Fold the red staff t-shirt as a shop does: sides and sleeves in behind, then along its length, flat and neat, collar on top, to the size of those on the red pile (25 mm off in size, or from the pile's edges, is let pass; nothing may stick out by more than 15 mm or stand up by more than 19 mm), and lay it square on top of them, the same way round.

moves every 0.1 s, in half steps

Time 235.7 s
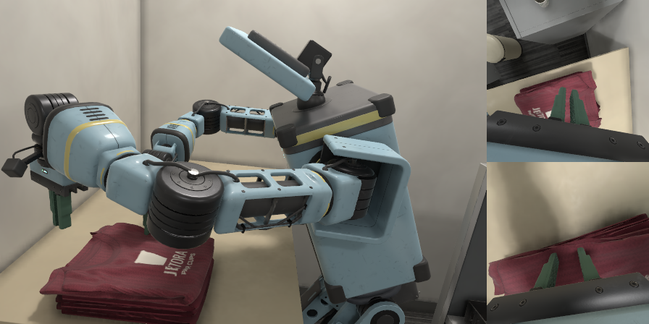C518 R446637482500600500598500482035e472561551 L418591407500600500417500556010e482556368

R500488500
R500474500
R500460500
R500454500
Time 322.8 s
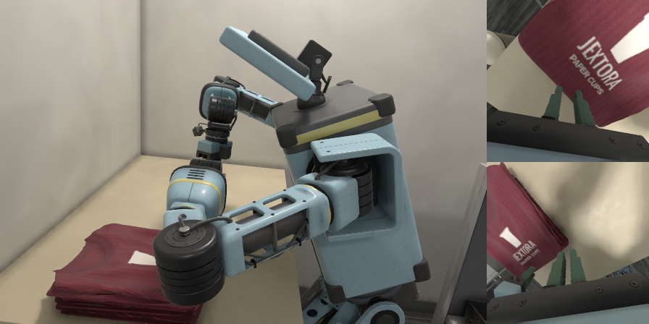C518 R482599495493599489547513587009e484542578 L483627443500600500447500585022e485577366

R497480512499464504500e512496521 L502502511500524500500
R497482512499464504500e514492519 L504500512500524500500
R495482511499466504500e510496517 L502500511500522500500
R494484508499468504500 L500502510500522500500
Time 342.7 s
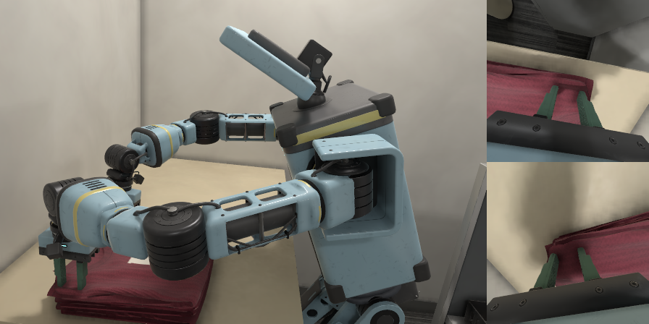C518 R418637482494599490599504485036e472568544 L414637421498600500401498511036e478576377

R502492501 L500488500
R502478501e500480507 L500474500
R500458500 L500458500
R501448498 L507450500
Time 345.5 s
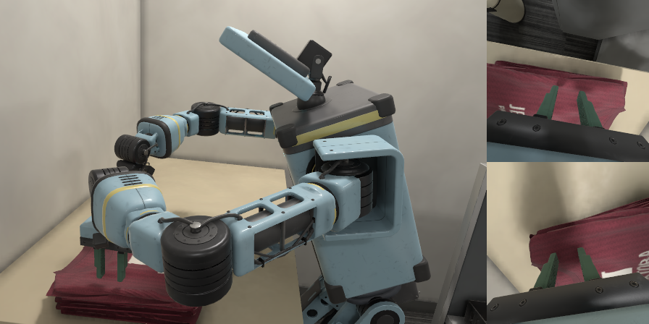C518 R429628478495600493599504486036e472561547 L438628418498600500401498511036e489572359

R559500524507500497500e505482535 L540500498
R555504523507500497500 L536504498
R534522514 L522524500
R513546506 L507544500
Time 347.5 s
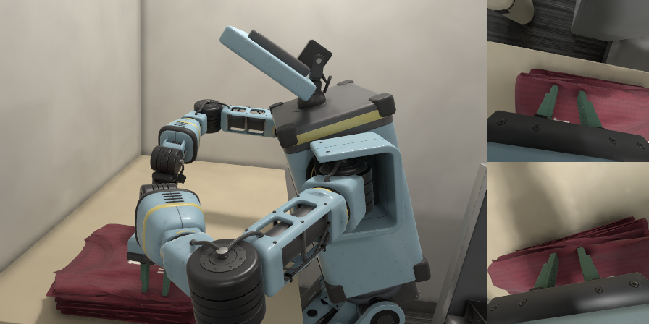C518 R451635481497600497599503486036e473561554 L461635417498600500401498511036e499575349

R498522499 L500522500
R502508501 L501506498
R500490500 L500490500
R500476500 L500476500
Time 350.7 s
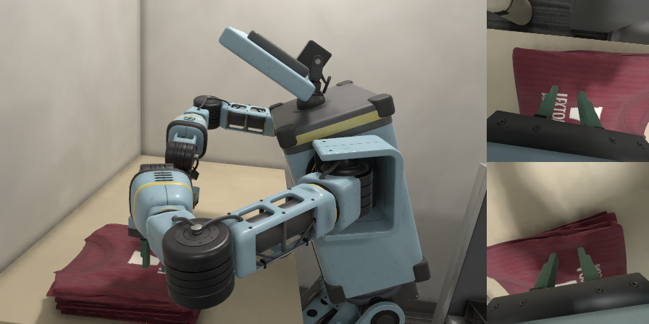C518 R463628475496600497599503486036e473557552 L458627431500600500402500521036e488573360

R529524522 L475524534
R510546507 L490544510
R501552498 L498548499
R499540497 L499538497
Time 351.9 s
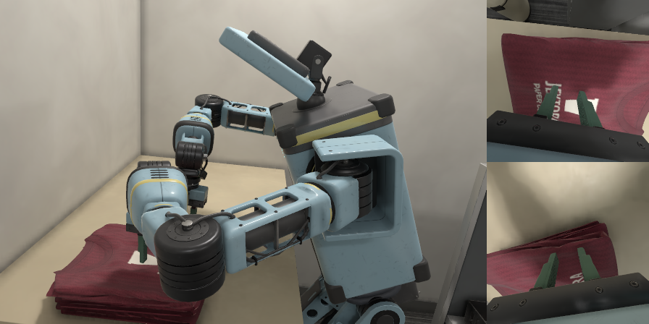C518 R467628478496600497599503486036e473556555 L455628435500600500402500521036e486574363

R530500492 L577500480e528496466
R529504493 L574504480e528500466
R519526496 L547526488e519510479
R506546499 L515544496
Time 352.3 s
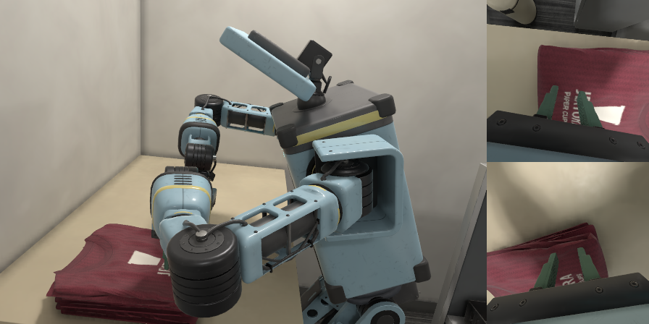C518 R473630477496600497599503486036e473557553 L471630431499600500402500521036e491574357

R498548499 L497546501
R498540499 L497540501
R500522500 L500522500
L500506500
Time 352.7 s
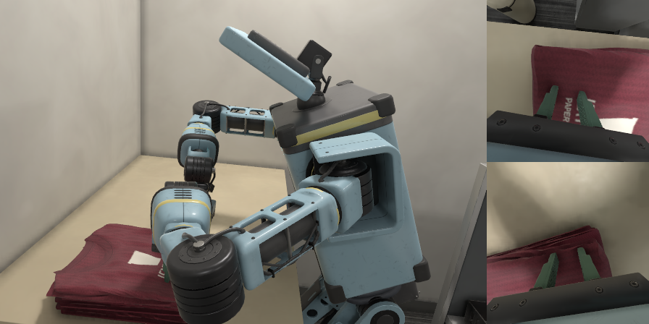C518 R473637477496600497599503486036e472561553 L471637431500600500402500521036e492578357

R499494502e500488500 L500492500
R499478502 L500476500
R500458500 L500456500
R500446500 L500448500
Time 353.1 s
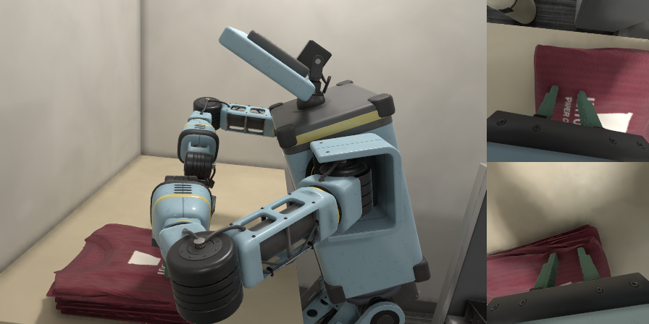C518 R473633477497600497599503486036e473558553 L471632431500600500402500521036e492576357

R500462500 L500464500
R500486500
hold
hold
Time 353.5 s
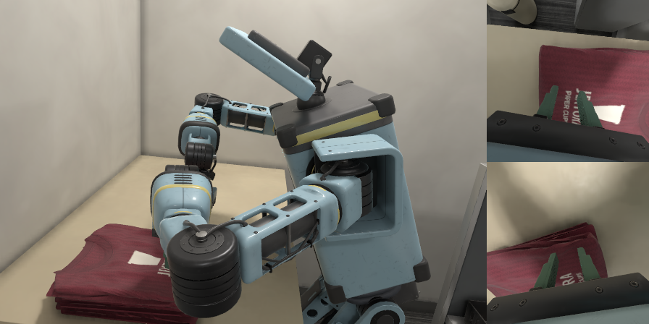C518 R473628477497600497599503486036e473555554 L471628431500600500402500521036e491574357

R511500481 L498496496500506500500
R522500461 L495490489500510500500
R524500454 L491482484500514500500
R522504457 L488478479500518500500
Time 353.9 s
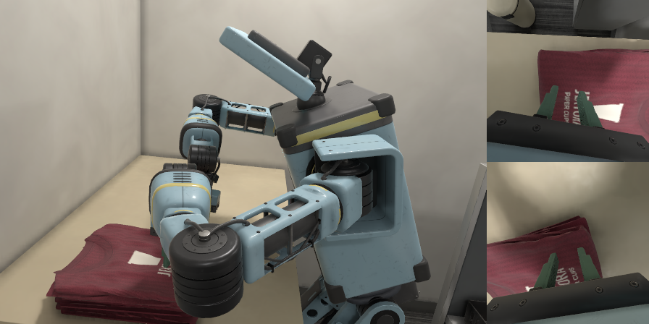C518 R476628472496600497599503486036e472556547 L470626429500600500403500525036e492573355

R515524474 L486474478500524500500
R506544492 L484474477500526500500
R500548500 L483472476500526500500
R500540500 L484470474500526500500
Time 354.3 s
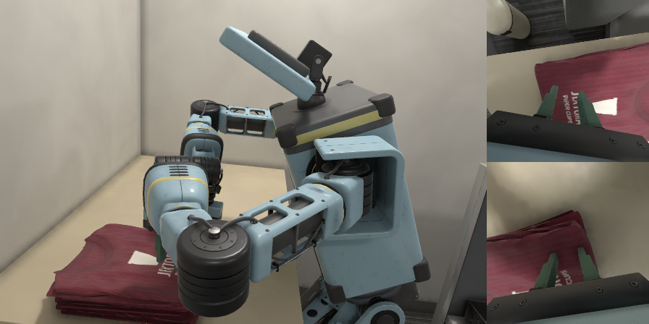C518 R478634467497600497599503486036e471560543 L467621425500600500409500542036e495569352

R500524500 L484472474500526500500
R500508500 L485472475500526500500e511478488
R500492500e501488503 L485474475500522500500
R500476500 L486476478500520500500
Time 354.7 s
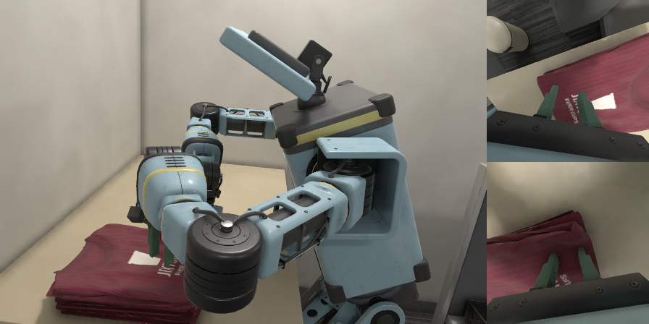C518 R478637467497600497599503486036e471561542 L463614419500600500420500560036e497565350

R500458500 L490482483500516500500
R502448501 L493488488500512500500
R500462500
R500486500 L498498499
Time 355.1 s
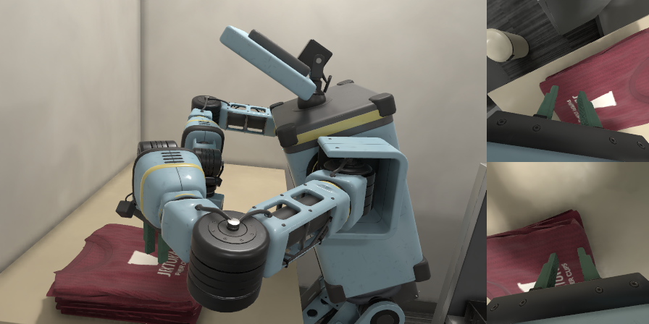C518 R478628467496600497599503486036e472556543 L462611416500600501426500567036e499564349

hold
hold
R499492504499494502474 L495496497500504500474
R500482510499488502500 L489494495500508500500
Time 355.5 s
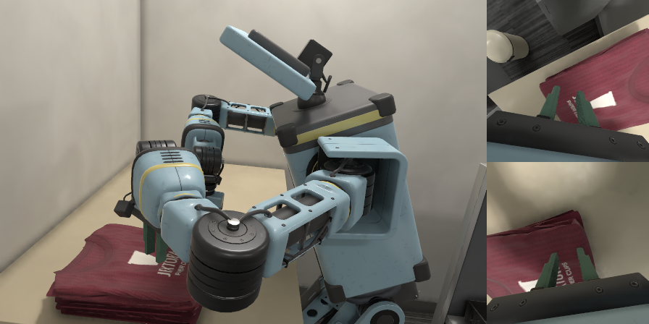C518 R478627468496600497599504489026e472555544 L461610415500600501427500569023e499564349

R500472517499480502500 L484492491500510500500
R501466523500474500500 L478488490500514500500
R502462526499470502500 L473486486499516502500
R501460527499466502500 L470484484499518502500
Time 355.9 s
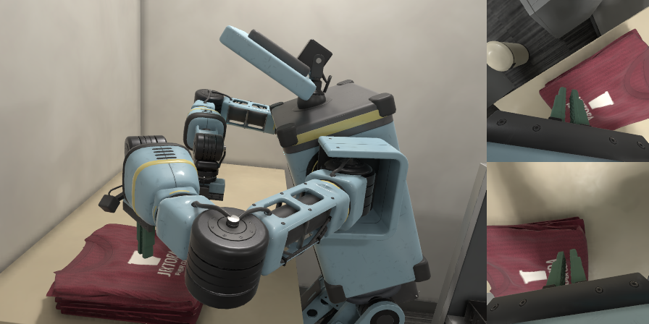C518 R478620472496600495600505505010e473551550 L457608413500600500433500575009e498563349

R501462527499464502500 L471484482498518499500
R502464526499464502500 L471484482498518499500
R504468527501466503500 L470486484500518500500
R501470527501466503500 L470484484500518500500
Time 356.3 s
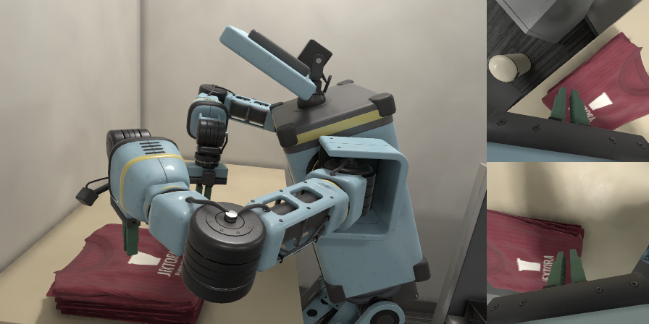C518 R479612478495600493594507534010e475548558 L449604409500600500446500584009e497562350

R501472527499466504500e513480531 L470484484500520500500
R502474526499464504500 L470484484500520500500
R502474526499466504500 L470484484500518500500
R502474526499466504500 L471482482499518502500
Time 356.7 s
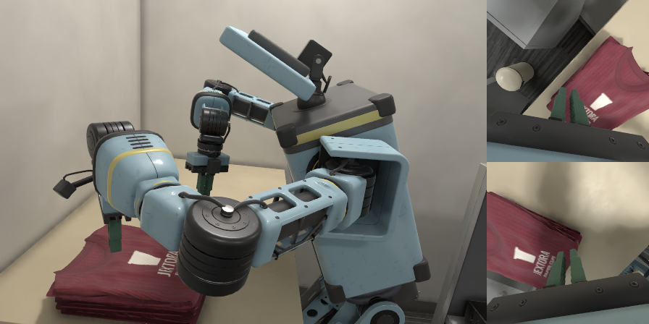C518 R479606483494599491583510555010e478545565 L444601406501600500457500590009e495561351

R502476526501466506500 L471484482499518502500
R503476524501464506500 L470484484500518500500
R501476523499464504500 L470484484500518500500
R500478524499466504500 L470486484500518500500
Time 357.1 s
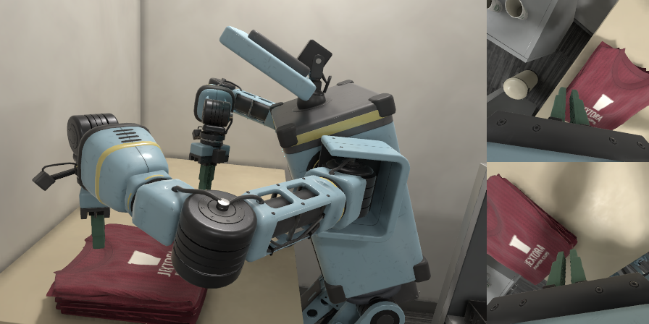C518 R480601488493599489565513575010e480544572 L437598403500600500470500595009e494559353

R502478526499466504500 L470486484500520500500
R503480524499466504500 L470484484499520502500
R503482524501466506500 L470482484499518502500
R503484524501466506500 L471484482500518500500
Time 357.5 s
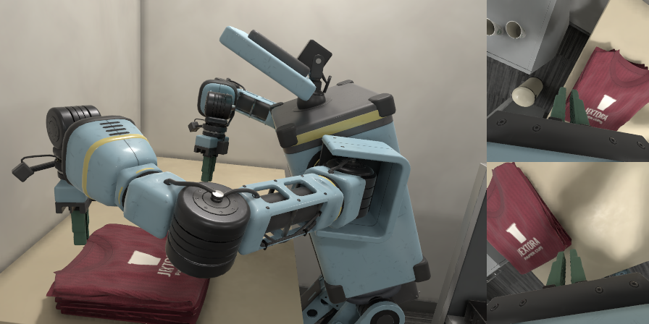C518 R480596494492599486541516590010e484544578 L430594399500600500485500599009e491558356

R501486523499466504500e518496527 L471486482500518500500
R502490521501466503500 L470484484500518500500
R502492521501468503500 L471484485500516500500
R502492518499472504500 L475486487499516502500
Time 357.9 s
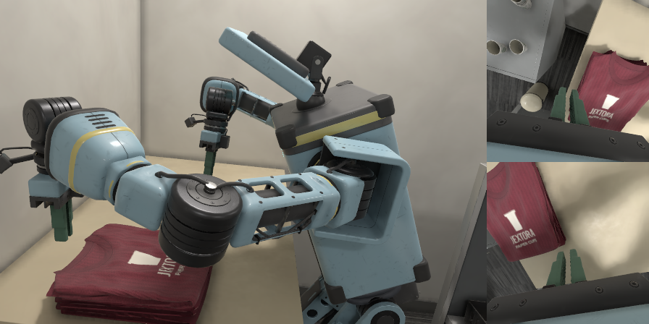C518 R480594499493598484517517597010e487544584 L424591395501600500498500600009e488556359

R503496514501478503500 L481492489499512502500
R503498509501484503500 L486492493500508500500
L493496495500504500500
R501500503500498500500
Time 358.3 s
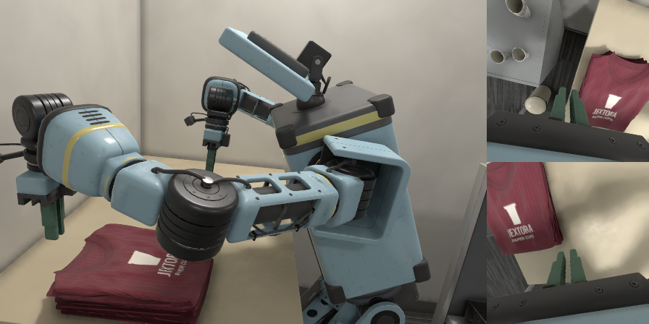C518 R481594501493598483507517598010e489545587 L421589394500600500504500600009e487555361

R500500500
hold
R500500500500500500540 L499502502502500501540
R502500501500500500540 L492506509504504501540
R502498504500500500540 L483512518507508500540
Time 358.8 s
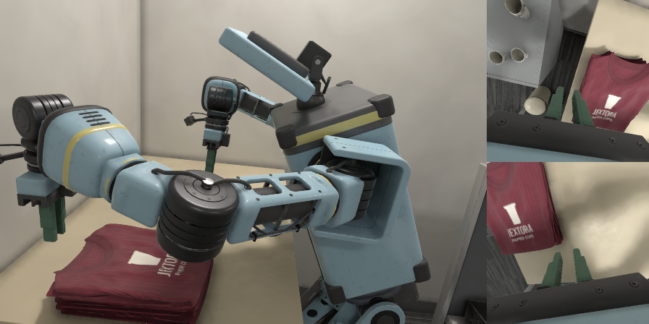C518 R481594501493598483507517598028e489545587 L421590395500600501505499600025e487556361

R504498508500500500540 L475520529509510501540e488502518
R506498509500500500540 L470528537513514502540
R508498510500500500540 L466536542518518502536
R509498511500500500538 L465546544519520504500
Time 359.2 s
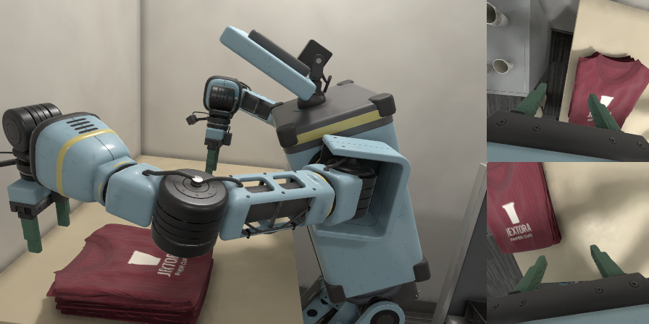C518 R482593502493598483507517598079e490545589 L415594401500600509513491599075e483558366

R508496513 L468548543519520504500
R508496513 L473550542519520504500
R508496513 L477554540519520504500
R509498511 L482558536518520502500
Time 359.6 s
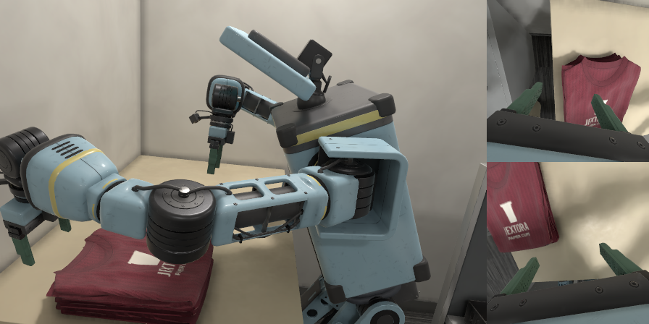C518 R484592505493598483507517598109e493545591 L408607411500597525530476592090e480564371

R509498511 L487560533518518502500
R509496511 L494562530516516501500
R509496511 L497568525511510502500
R509498511 L498572520
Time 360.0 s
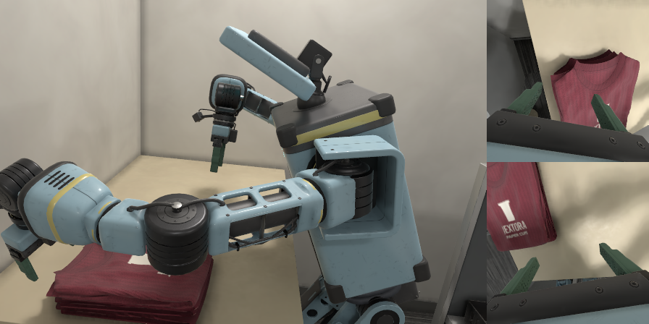C518 R486592508493598483507517598109e495545594 L407620417503593536540466585090e479572375

R508498513 L500572517500500500500
R507498512 L501564516
R504498508 L502552508
R504498505 L501536506
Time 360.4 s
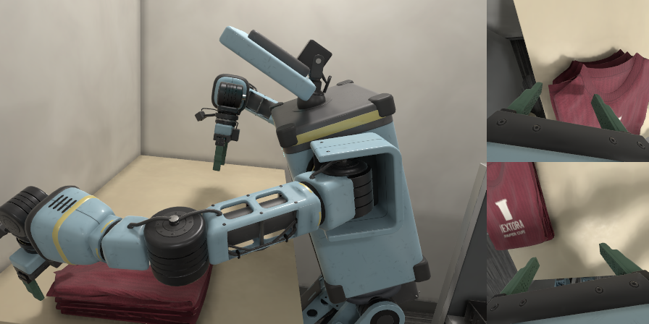C518 R488591510493598483507517598109e497545596 L407633421503593536541466585090e479579377

L501520503
hold
hold
hold
L503500507
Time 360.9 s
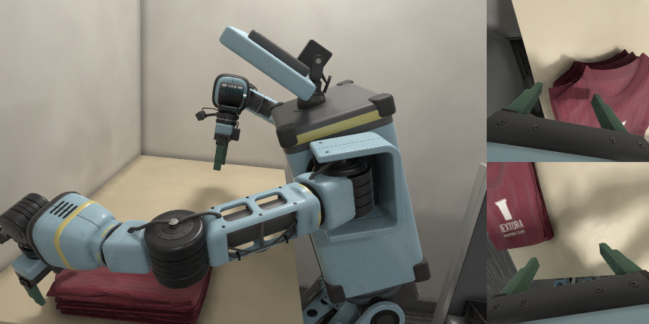C518 R488591510493598483507517598109e497545596 L407637421503593536540466585090e479580378

L507498515
L508498517
L506496516
L507492515
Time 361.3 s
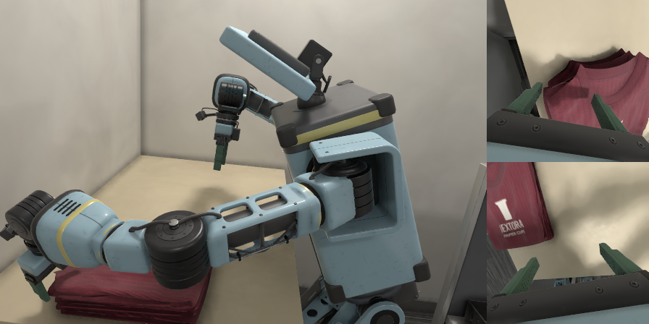C518 R488591510493598483507517598109e497545596 L408636424503593536540466585090e479580378

L508486513
L508486513
L509492516
L509496518
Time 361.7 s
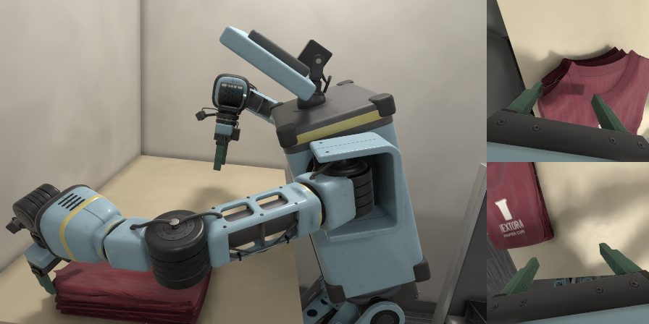C518 R488591510493598483507517598109e497545596 L410634427503593536541467585090e479580377

L510498517
L508500510
L502500504
hold
hold
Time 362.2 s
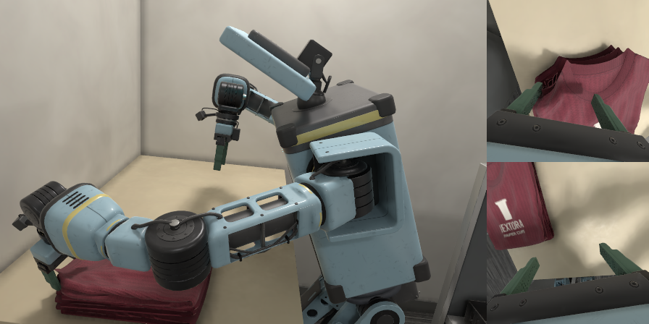C518 R488591510493598483507517598109e497545596 L411633430503593536540466585090e479580377

L500500500
hold
L499500497
L494500491
L490498483
L489498480
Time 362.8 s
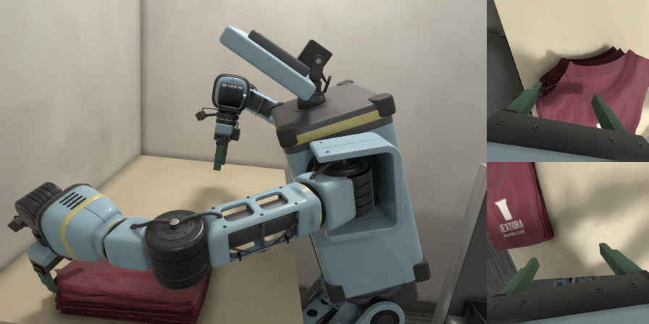C518 R488591510493598483507517598109e497545596 L410633428503593536540466585090e479579377

L489498478
L485492473
L484486470
L489488478
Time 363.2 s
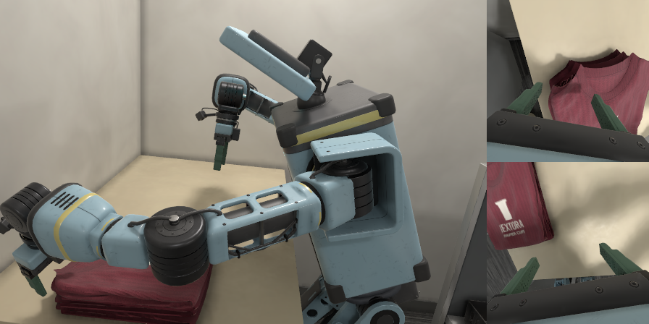C518 R488591510493598483507517598109e497545596 L407631422503593536540466585090e479578377

hold
hold
hold
hold
L499482497500500500521
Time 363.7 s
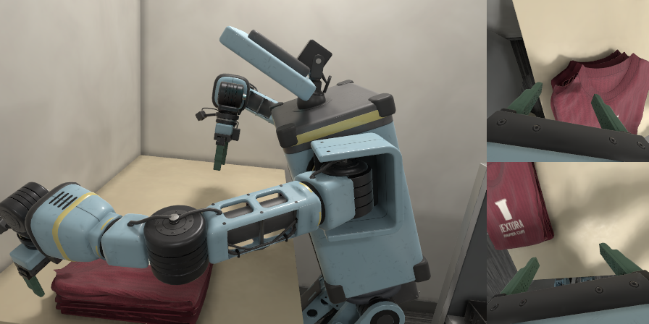C518 R488591510493598483507517598109e497545596 L407631421503593536540466585090e478578377

L500462490
L499444484
L500436478498498499500
L506436470489490498500
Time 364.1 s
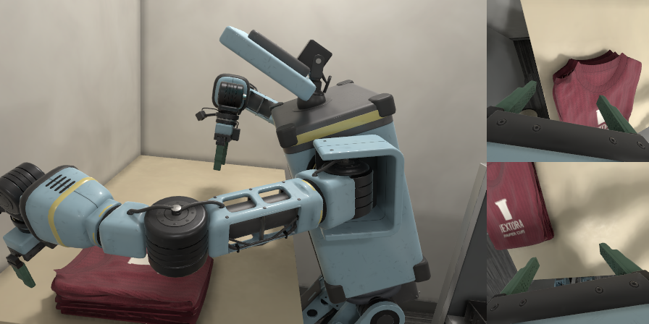C518 R488591510493598483507517598109e497545596 L407619417502594534539467586110e479573375

L514440466481480496500
L525452466479478495500
L533462467482480495500
L531478473486484495500
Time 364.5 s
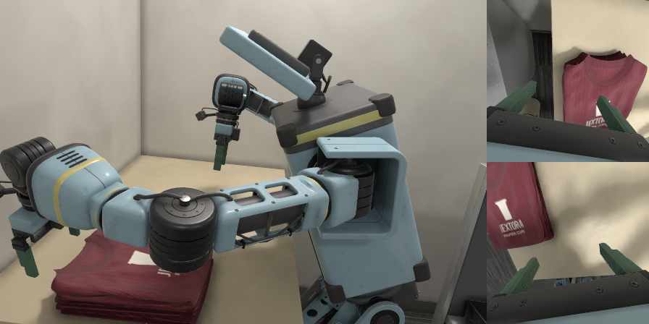C518 R488591510493598483507517598109e497545596 L412609410501598521525479595110e481566369

L524486480489490498500
L514496490494496498500
hold
hold
L499500502500500500500
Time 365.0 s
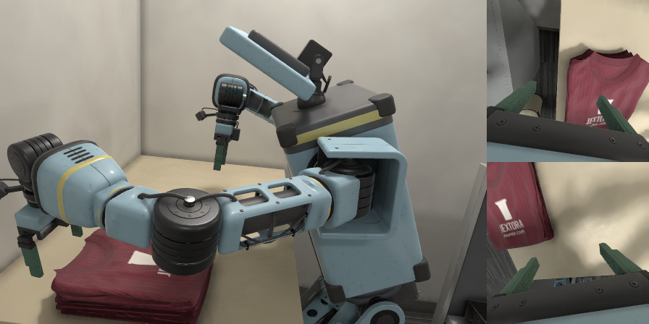C518 R488591510493598483507517598109e497545596 L415608408501598517521483596110e483565366

L501496498
L513474485497498501500
L526450472496494499500
L534438465496494499500
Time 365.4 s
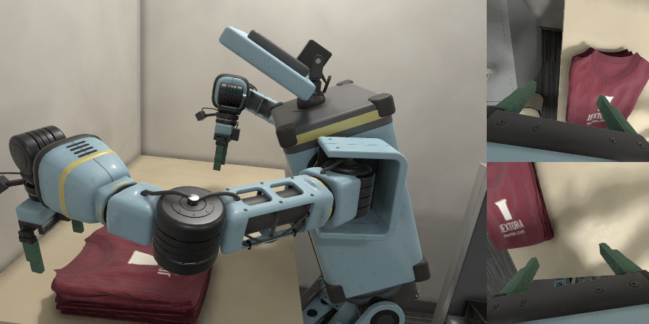C518 R488591510493598483507517598109e497545596 L417603405501599515519485597110e485563363

L534438465494494498500
L532438464493494500500
L530442467494494498500
L518464481
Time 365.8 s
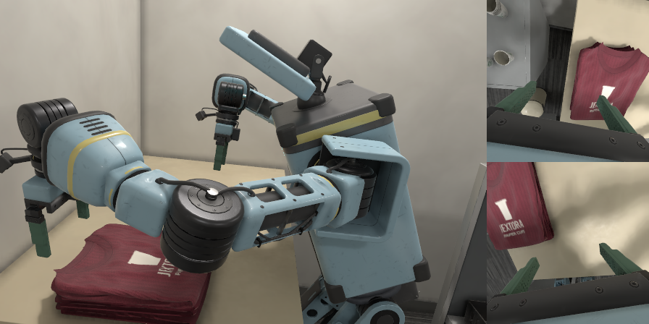C518 R488591510493598483507517598109e497545596 L424591399500599511515489598110e490557358

hold
L500502500500500500500
hold
hold
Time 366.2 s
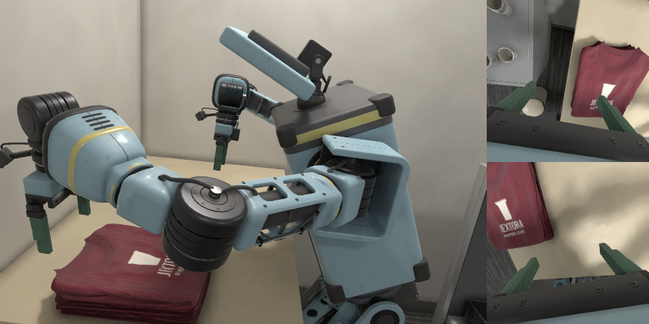C518 R488591510493598483507517598109e497545596 L425588397501599511514489598110e490557357

hold
hold
hold
hold
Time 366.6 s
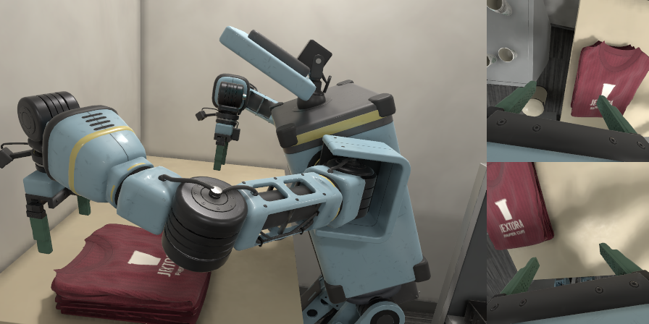C518 R488591510493598483507517598109e497545596 L425588397501599511514489598110e490557357

hold
hold
hold
hold
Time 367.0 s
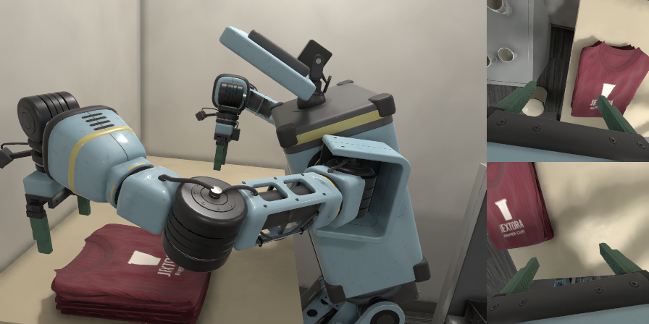C518 R488591510493598483507517598109e497545596 L425588397501599511514489598110e490557357

done
